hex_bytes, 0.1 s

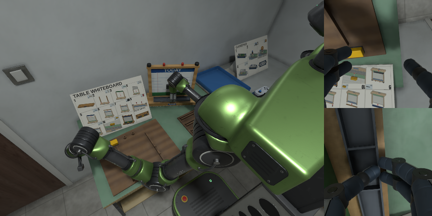R 81 815 844, 0 100 -3, 5 -3 -100, 0, tips 0 -6 144, 12 8 146, -12 9 146. L -338 712 365, -2 94 33, -97 6 -22, 72, tips 0 45 146, 12 -44 147, -12 -44 147. Base. Camera 874, 1 73 68, 100 -1 0

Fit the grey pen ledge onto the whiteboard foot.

8037FB814800800800FF38008008008008008008008008008008008008008008006C7800800800800800800800800800800800800
